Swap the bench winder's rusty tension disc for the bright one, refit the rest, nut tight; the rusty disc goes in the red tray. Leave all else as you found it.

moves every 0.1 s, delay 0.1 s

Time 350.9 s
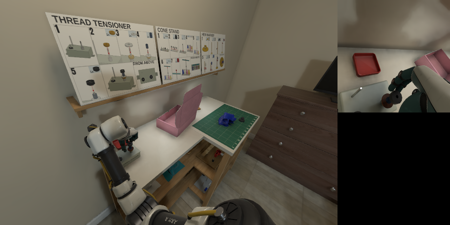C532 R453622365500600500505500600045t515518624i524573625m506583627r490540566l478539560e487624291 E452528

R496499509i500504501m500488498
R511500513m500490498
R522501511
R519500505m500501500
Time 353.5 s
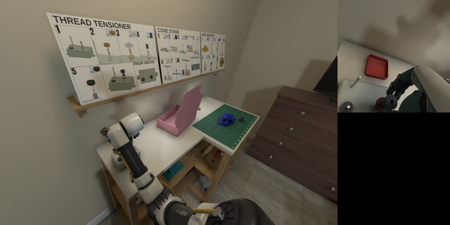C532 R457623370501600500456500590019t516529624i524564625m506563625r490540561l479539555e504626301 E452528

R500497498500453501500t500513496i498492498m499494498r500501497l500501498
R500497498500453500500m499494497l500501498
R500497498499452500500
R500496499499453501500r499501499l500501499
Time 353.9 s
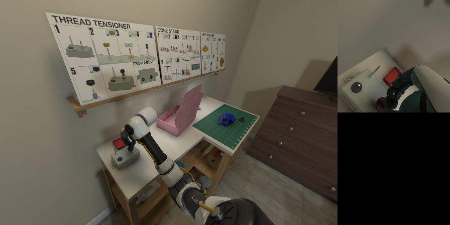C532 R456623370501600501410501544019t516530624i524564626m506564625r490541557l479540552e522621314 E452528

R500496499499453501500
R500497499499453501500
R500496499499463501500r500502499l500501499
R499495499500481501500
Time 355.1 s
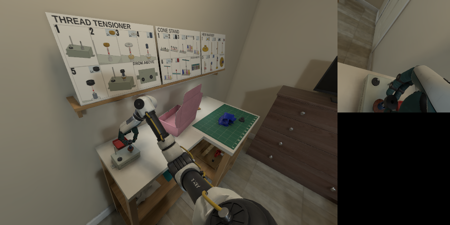C532 R456618370500600500407500463020t514529624i525563625m507564625r490543556l478542551e519608326 E452528

R512495517500526500500
R514504521500532500500t502510498
R516514523500535500500
R516522523501535500500t502511497
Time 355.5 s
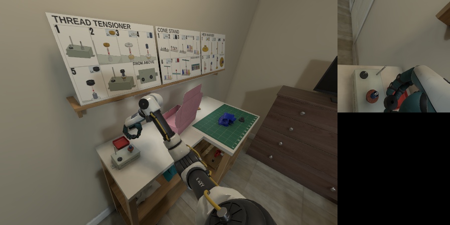C532 R461616377500600499400500497020t514528624i525563625m507563625r490543556l478542551e527608327 E452528

R515533522501534500500t502513496i498494498m499495498
R513542519501531500500t502514496i498493498m499494498
R509546514501523500500
R506543508501514500500t501513496
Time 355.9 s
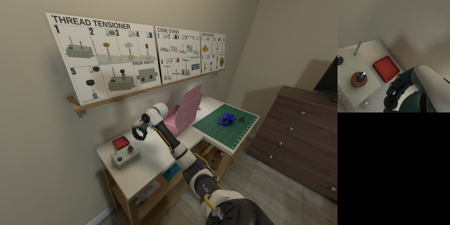C532 R467629387500600500410500543019t516529624i524564625m506563625r490543556l478542551e534614321 E452528

R503533503500507499500i499492498
R501523500
R500511498t500508498i499494499m500496499
R500504498
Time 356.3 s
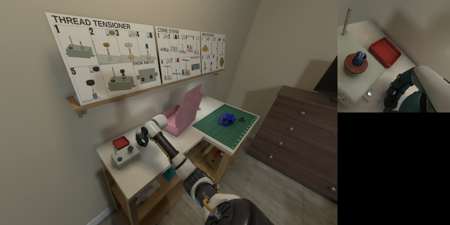C532 R468644390500600499417501555019t516529624i524564626m506563625r490543556l478542551e534619316 E452528

Rm500496498
Rt500509498
hold
R500498498501500501500
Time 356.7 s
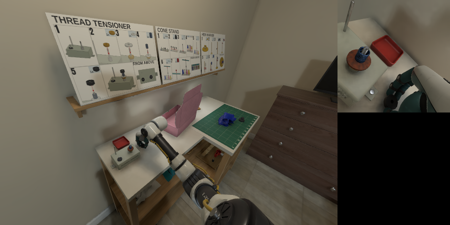C532 R468645389501600500417501555019t516529624i524563626m506563625r490543556l478542551e534620316 E452528

hold
R501499498
R500500499
R500502499
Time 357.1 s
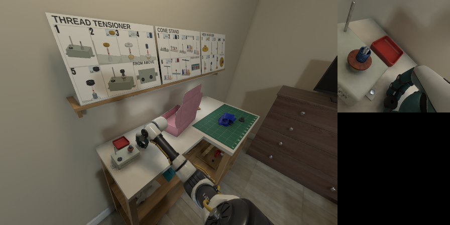C532 R468645389500600500417499555019t515529624i524563626m506563625r490543556l478542551e535620315 E452528

R500503499
R500503498
R500498499t500511497
Rt501512497i499494498
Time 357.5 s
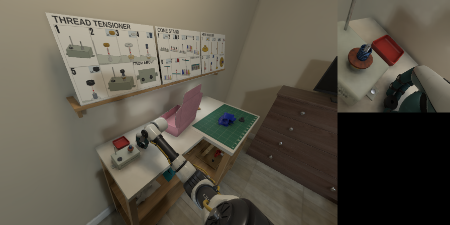C532 R468646390499600501417499555019t515528624i524563626m506563625r490543556l478542551e535620315 E452528

R500498499
Rt501512497
hold
hold
Rt501510497
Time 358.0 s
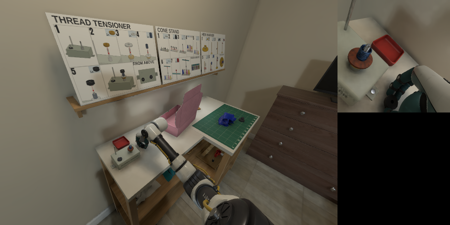C532 R468646389500600500417500555019t515529624i524563626m506563625r490543556l478542551e535620315 E452528

Rt500505499i500497499m500498499
R500498498t500499500i500501500m500501500
Rt500497500i500503500m500503500
Rt500496500i500505500m500504500
hold
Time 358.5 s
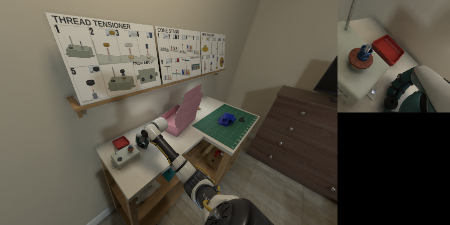C532 R468646389500600500417500555024t515527624i524565626m506565625r490543556l478542551e535620315 E452528

Ri500504500r500498502l500499502
Rm500502500r500499504l500499503
Ri499501500r500498507l501498506
R500493499
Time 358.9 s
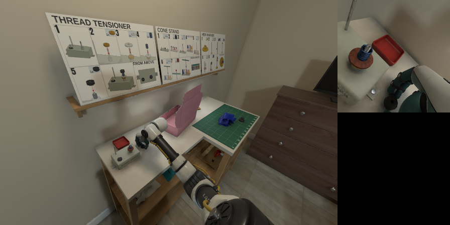C532 R468646389500600500417500555030t515524624i524570626m506568625r490542559l478541553e535620315 E452528

R500485499r500499505
R499475498500499500500r500500502l500499502
R499468497r500500502l500500502
R496460493500497500500r500500502
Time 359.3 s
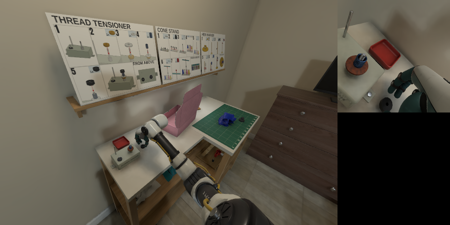C532 R468640389500600500416499555030t515524624i523570626m506569625r490541564l478539558e535619317 E452528

R492455487500494500500l501500502
R488456480500490499500
R484461473500486499500
R481472470500484500500
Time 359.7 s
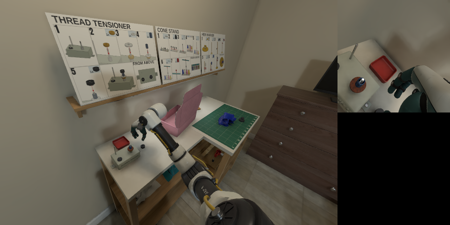C532 R465623383500600501411500546030t515524624i523570626m506569625r490540566l479539560e533615321 E452528

R481483470500484500500
R484495474499487500500
R488504480499490500500
R493511488499494500500
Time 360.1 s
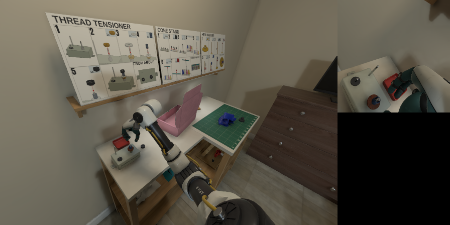C532 R458618373500600500404500527030t515524624i523570626m506569625r490540566l479539560e526615321 E452528

R497516494500497500500
R499518498
R500517498
R500510499
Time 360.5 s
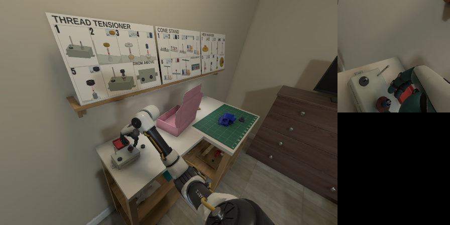C532 R456625370500600500403500523030t515524624i523570626m506569625r490540566l479539560e526618318 E452528

hold
R500499499
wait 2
Rt500505500i500494500m501496501
R500498499
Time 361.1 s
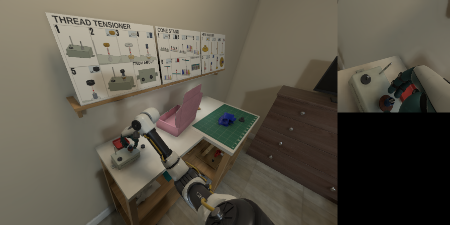C532 R456628371500600500403500523030t515524624i523570626m506569625r490540566l479539560e526619317 E452528

Ri500494500m500496500
Rt500504500i500494500m500494500
Rt500504500i500494500m500494500
R500498499i500494500m500495500
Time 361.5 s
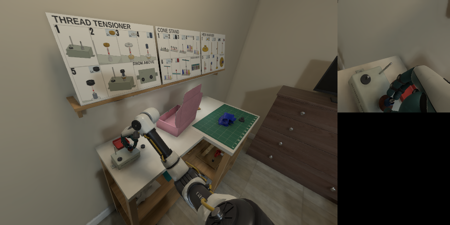C532 R456628371500600500403500523019t515529624i524563626m506564625r490540566l479539560e526619317 E452528

Rt500504500i500494499m500494499
Rt500504500i500494500m500494500
Rt500499500i500499500m500495500
Rt500499500m500495500
